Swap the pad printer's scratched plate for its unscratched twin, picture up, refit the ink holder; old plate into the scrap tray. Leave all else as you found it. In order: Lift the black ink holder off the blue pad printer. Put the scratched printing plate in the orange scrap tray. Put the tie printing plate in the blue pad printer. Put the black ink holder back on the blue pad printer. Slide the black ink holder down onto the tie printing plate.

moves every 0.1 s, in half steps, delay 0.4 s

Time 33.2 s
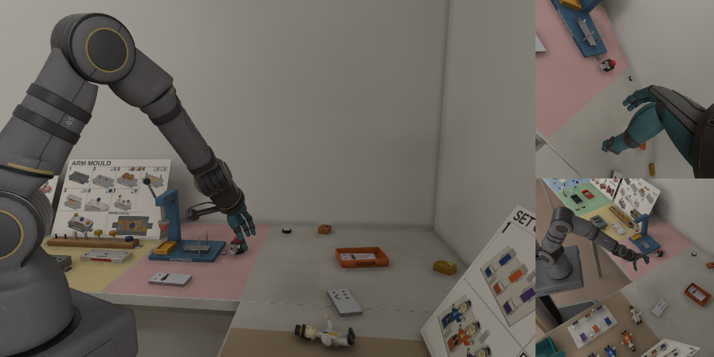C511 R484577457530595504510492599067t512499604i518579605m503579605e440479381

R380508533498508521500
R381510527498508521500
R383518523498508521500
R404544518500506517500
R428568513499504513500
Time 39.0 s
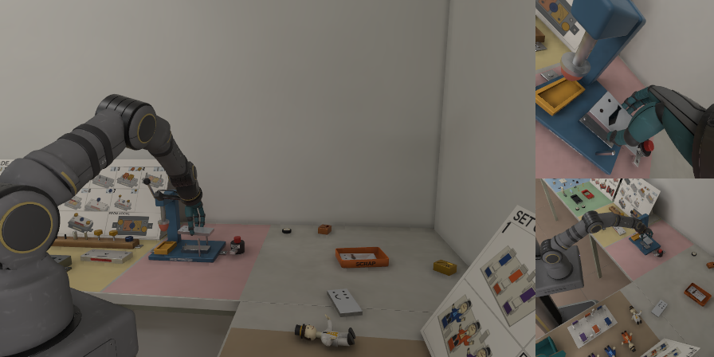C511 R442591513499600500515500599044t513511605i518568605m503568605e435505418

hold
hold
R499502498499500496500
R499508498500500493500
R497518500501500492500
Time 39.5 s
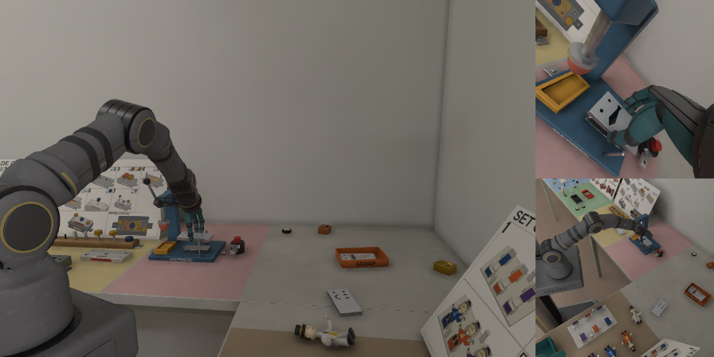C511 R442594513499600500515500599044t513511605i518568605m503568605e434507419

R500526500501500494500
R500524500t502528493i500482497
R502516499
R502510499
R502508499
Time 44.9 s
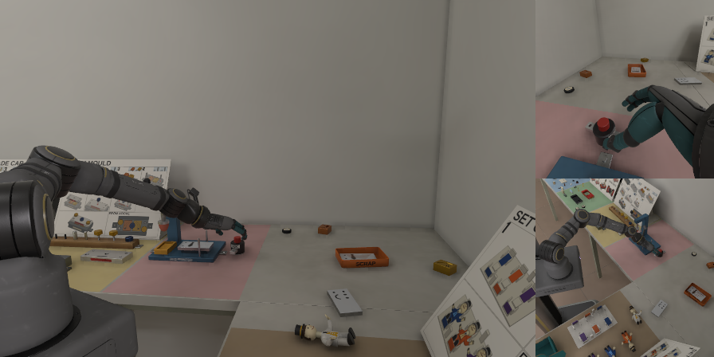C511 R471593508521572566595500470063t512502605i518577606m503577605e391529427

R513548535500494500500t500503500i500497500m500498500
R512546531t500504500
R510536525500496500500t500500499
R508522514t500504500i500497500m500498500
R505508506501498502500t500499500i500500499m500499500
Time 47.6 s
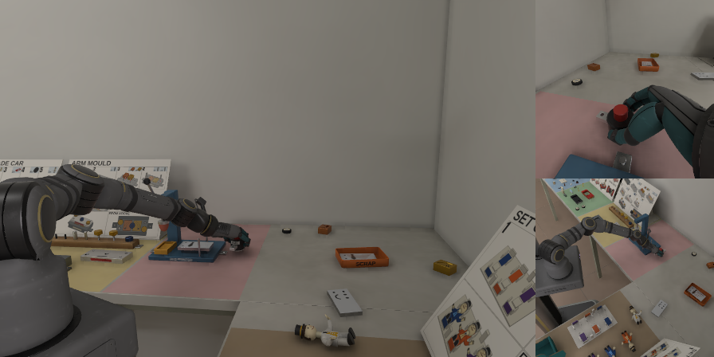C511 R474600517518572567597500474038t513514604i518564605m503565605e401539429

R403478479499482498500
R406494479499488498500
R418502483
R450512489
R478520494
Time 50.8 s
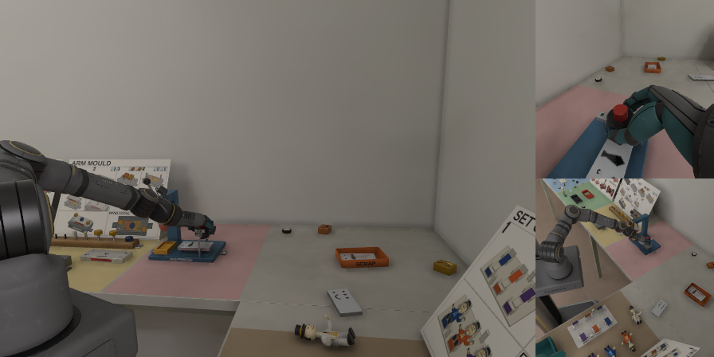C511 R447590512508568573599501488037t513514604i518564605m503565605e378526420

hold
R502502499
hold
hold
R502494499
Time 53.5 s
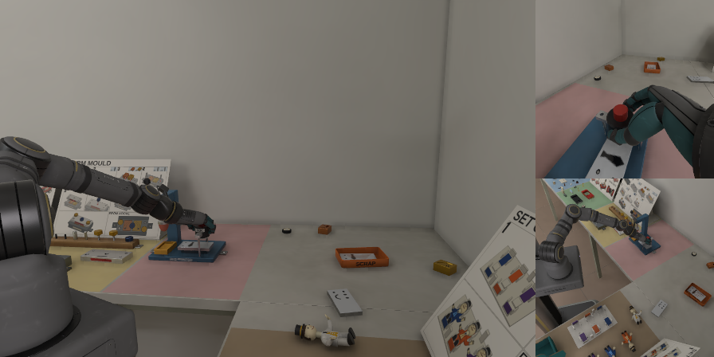C511 R448589512508571570599501488038t513514605i518564605m504565605e380524421

R502508499
hold
hold
hold
R502510499
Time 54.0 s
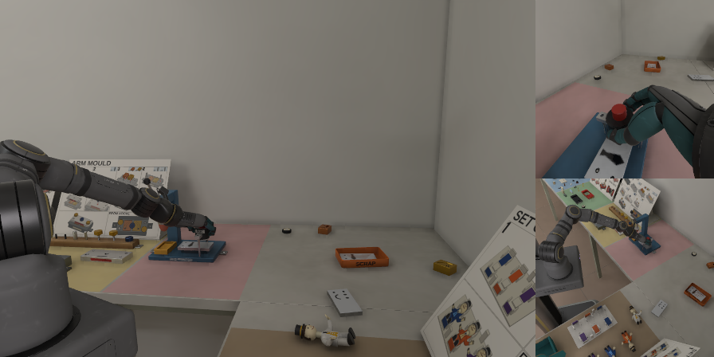C511 R447591512508571570599501488038t514514605i518564605m504564605e380525421

R502518499
R502524499t499517497m500494499
R502526499
hold
R502514499
Rt496517497i499490498
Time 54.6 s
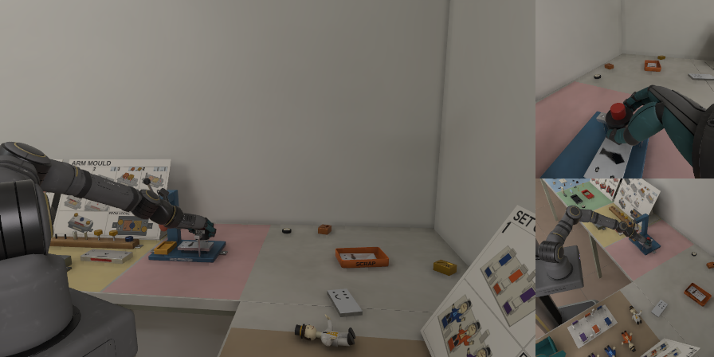C511 R447592512508571570599501488037t515514605i518564605m504564605e380527421

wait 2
R502504499
R502498499
R502496499
R502498499t497513498i499493499m500495499
R502500499t500504500i500498500m500498500
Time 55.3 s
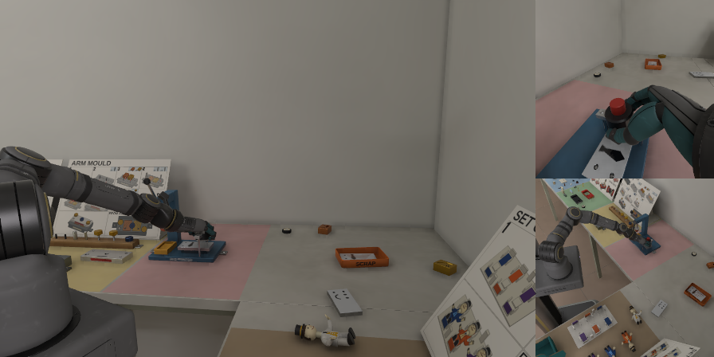C511 R447594512508570571599501488037t516514605i519563605m504564605e380529422

Rt501500500i500501500m500501500
Rt501499500i500501500
Rt501499500i500502500m500502500
Rt500498500i500502500m500502500
Rt500494500i500506500m500506500
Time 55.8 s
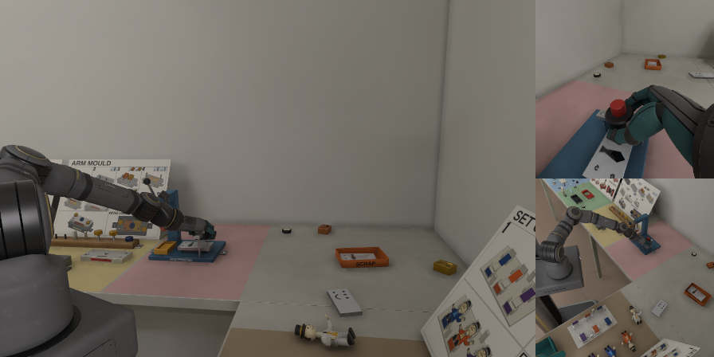C511 R447594513508571570599501488038t514514605i518563605m504565605e380528421

Rt499494500i500507500m500506500
Rt498495500
hold
R502498499i499501500
R502492499t499500500
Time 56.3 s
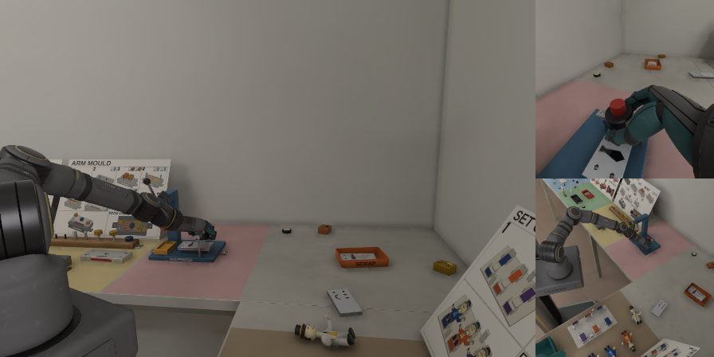C511 R447594512508571570599501488044t515510605i518567605m504568606e380528421

R502486499
R502484499
R503486498
hold
hold
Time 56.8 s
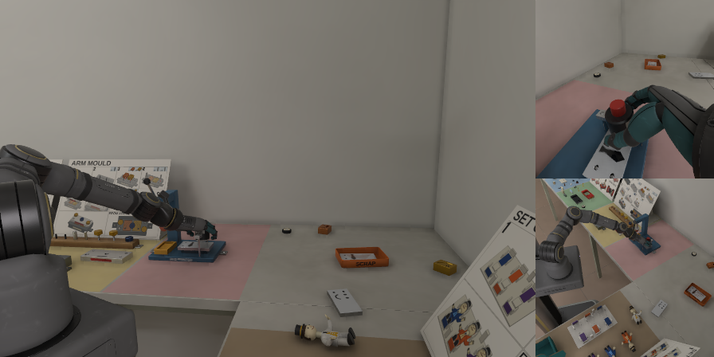C511 R447593512508571570599501488054t513506605i518573605m504573606e380528421

hold
Rt500501500i500497500m500497500
Rt500506500i500492500m500492500
Rt500510500i500488500m500488500
Rt500510500i500493500m500495500
Rt500508500i500495500m500494500
Rt500502499i500498499m500498499
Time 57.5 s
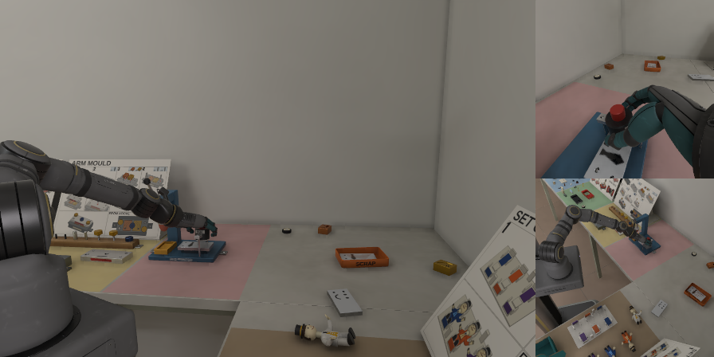C511 R448591512508571570599501488054t513506605i518572605m504572606e380526421

Rt500508499i500493499m500495499
Rt501514497i500489498m500494498
Rt501516497
Rt501517497i500488498m500492498
hold
Ri499488498
hold
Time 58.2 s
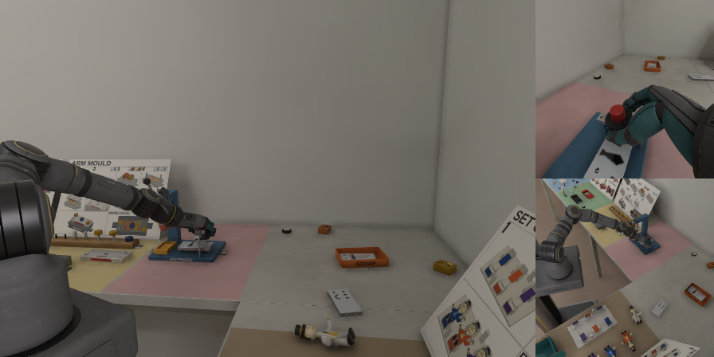C511 R448591512508571570599501488038t513513605i518563605m504564605e380526421

hold
R500496497503498500500
R500494497507498500500
R502492496510496500500
R502492496510496500500
R502492496
hold
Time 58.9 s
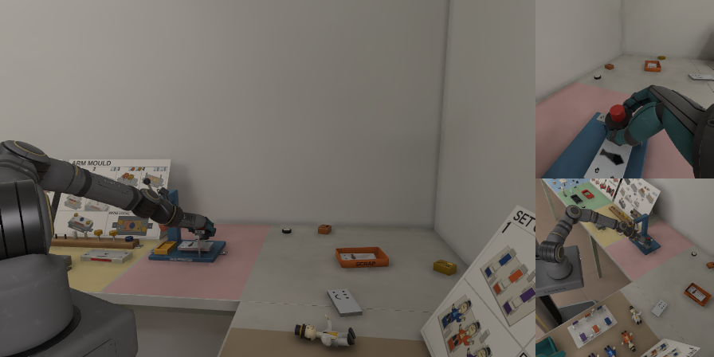C511 R448591512508570571599501488038t513513605i517563605m503563605e380526421

hold
R502494496502498499500
R503496498502496499500
R503498498
R504498499500496500500
R503500500
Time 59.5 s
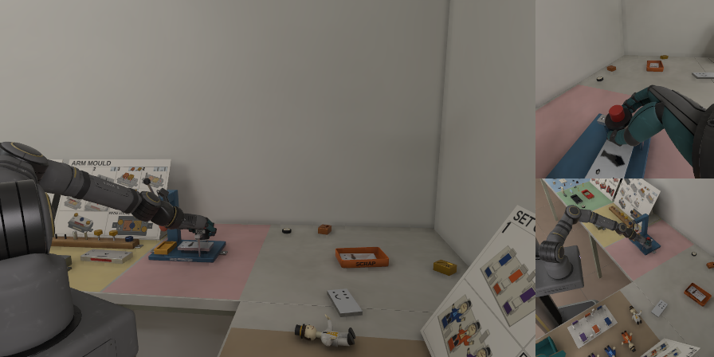C511 R448591512506567574599502490038t513513605i517563606m503563605e379526420

hold
hold
hold
R500500500501502502500
R500502500504502499500
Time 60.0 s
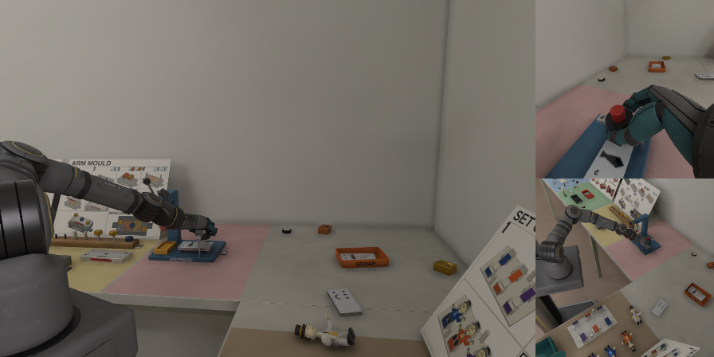C511 R448591512505567574600501493038t513513605i517562605m503563605e379526421

R500502497506502498500
R500504497509500499500
R502502499509500499500
R502502499
hold
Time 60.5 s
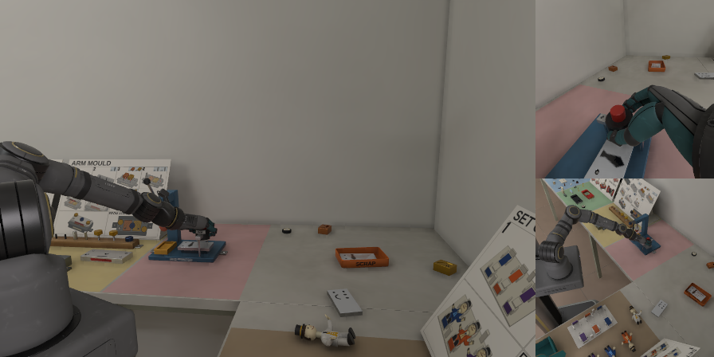C511 R448591512505566575600501492038t513513605i517562605m503563605e379526421

hold
R502502499503500500500
R502506499
R502510499503502500500
R502514499503502500500
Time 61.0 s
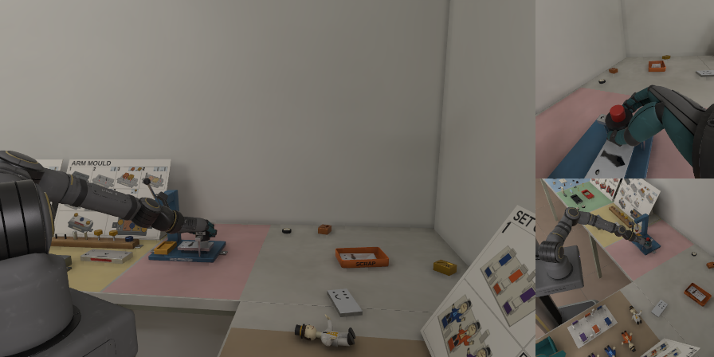C511 R448592512506562578600500492038t513513605i517562605m503563605e377530420

R502514499
R502514499
hold
hold
hold
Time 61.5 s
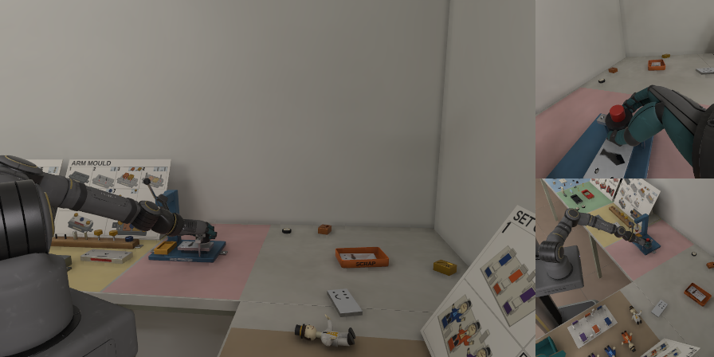C511 R448594512507561579600501491038t513513605i517562605m503563605e376533420

Rt501513498i500491498m500495499
Rt500504500i500497500m500498500
Rt500499500i500501500m500501500
Rt500499500i500502500m500501500
Rt500498500i500502500m500502500
Rt500498500i500502500m500503500
Rt500495500i500506500m500506500
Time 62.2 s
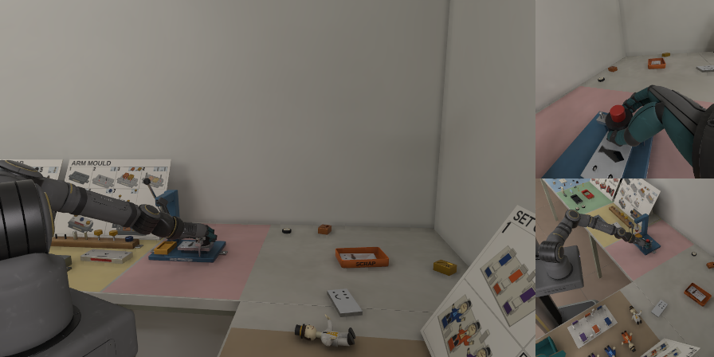C511 R448596512507561579600501491039t512512605i518563606m503564606e376534420

Ri500507500m500507500
Rt500497500
Rt500499500
R500498497t500498500i500503500m500503500
R501488487t500494500i500507500m500506500
R500472473t500497500i500503500m500503500
R499454454t500493500i500507500m500507500
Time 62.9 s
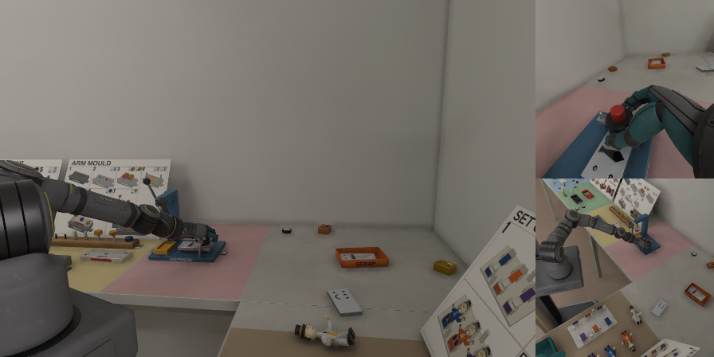C511 R448596512507561579600501491053t512506605i518571606m503572606e376534420

R496442441t500491500i500509500m500509500
R495428432
R495420429
R497416428
R498422432
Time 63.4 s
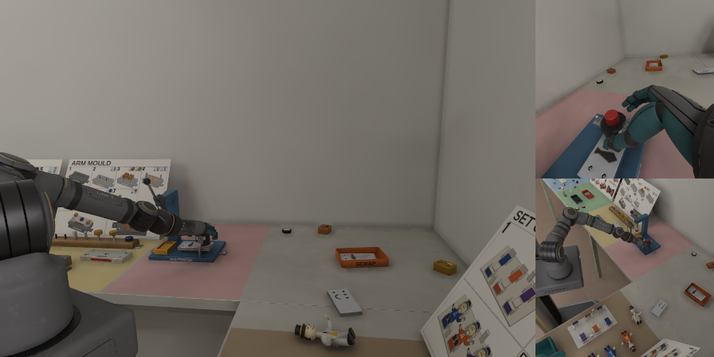C511 R448591507507560579600501491063t512502605i518577606m503577606e374529418

R498438447
R500456463
R500476480
hold
hold
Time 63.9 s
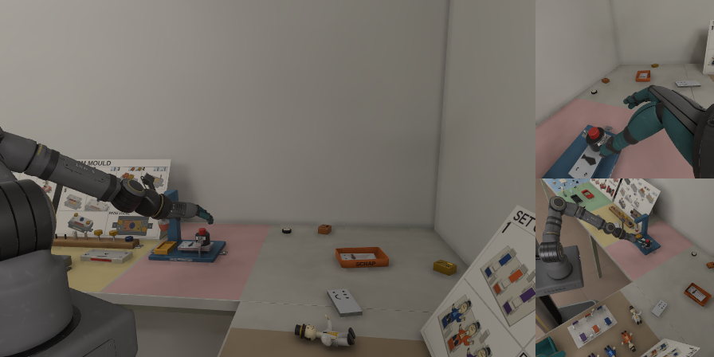C511 R446573491507560580600501491079t512494604i518585606m503585606e368509406

hold
hold
hold
hold
hold
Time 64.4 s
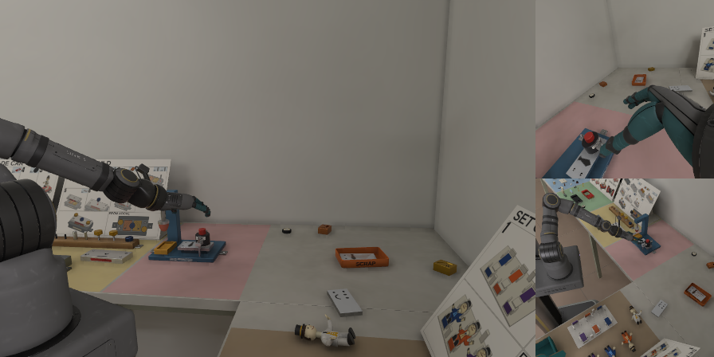C511 R446567486507561579600501491079t512493604i518585606m503585606e368503401

hold
hold
hold
hold
hold
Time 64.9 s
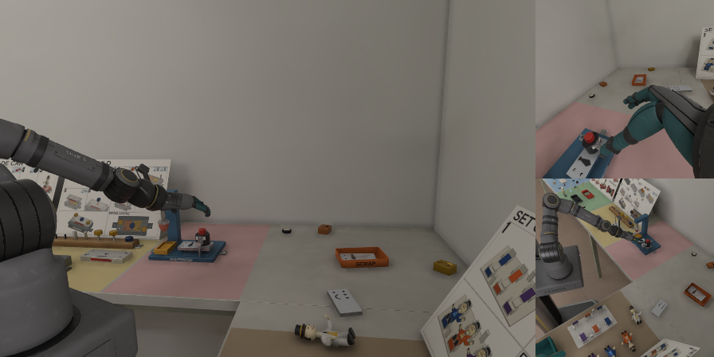C511 R446567486507560579600501491079t512493604i518585606m503585606e368504401

hold
hold
hold
hold
hold
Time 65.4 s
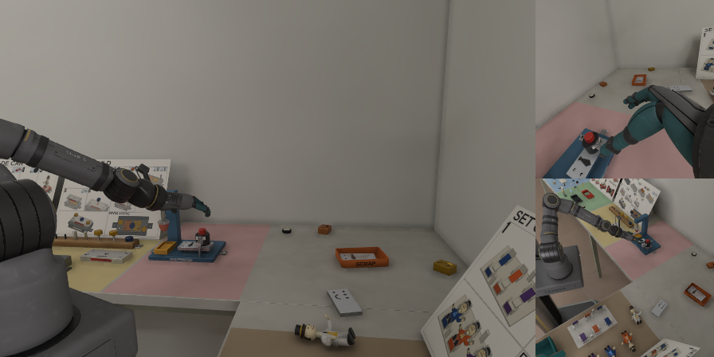C511 R446567486507560579600501491079t512493604i518585606m503585606e368504401

done
